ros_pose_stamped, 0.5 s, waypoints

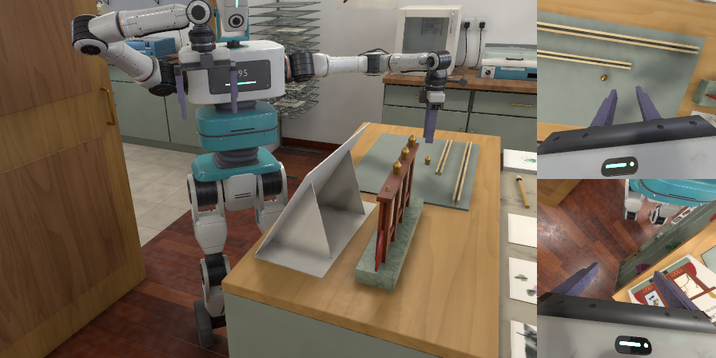R 346 -135 328, 0 0 -100, 0 100 0, 128. L 301 616 141, 0 0 -100, 89 -45 0, 44. Base. Camera 1525 -301 663, -87 24 -42, 28 96 -3
right_pose: {position: {x: 0.3457, y: -0.1355, z: 0.3276}, orientation: {x: 0.000, y: 1.000, z: 0.001, w: 0.000}}
right_gripper: {position: 0.1280}
left_pose: {position: {x: 0.3006, y: 0.6158, z: 0.1406}, orientation: {x: 0.851, y: 0.525, z: -0.001, w: 0.002}}
left_gripper: {position: 0.0440}
base: {forward: 0.0000, left: 0.0000, turn_left: 0.000}

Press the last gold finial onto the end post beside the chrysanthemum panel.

right_pose: {position: {x: 0.3459, y: -0.1355, z: 0.3275}, orientation: {x: 0.000, y: 1.000, z: 0.001, w: 0.000}}
left_pose: {position: {x: 0.2443, y: 0.6694, z: 0.0848}, orientation: {x: 0.836, y: 0.548, z: -0.001, w: -0.001}}
